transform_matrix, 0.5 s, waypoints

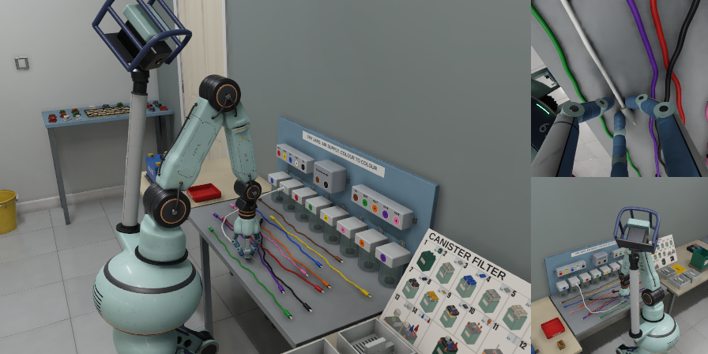R 241 11 15, -4 0 -100, 60 -80 -2, 19, tips 0 -17 146, 16 9 146, -15 9 147. Base. Camera -397 -1257 871, 46 81 -37, 87 -49 0
matrix: 0.797 0.604 -0.035 0.241 0.604 -0.797 0.000 0.011 -0.028 -0.022 -0.999 0.015; gripper: 0.019; thumb: 0.000 -0.017 0.146; index: 0.016 0.009 0.146; middle: -0.015 0.009 0.147
base: 0.000 0.000 0.000

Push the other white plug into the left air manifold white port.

matrix: 0.797 0.604 -0.035 0.240 0.604 -0.797 0.000 0.011 -0.028 -0.021 -0.999 0.014; gripper: 0.012; thumb: 0.000 -0.008 0.146; index: 0.016 0.010 0.146; middle: -0.014 0.008 0.147
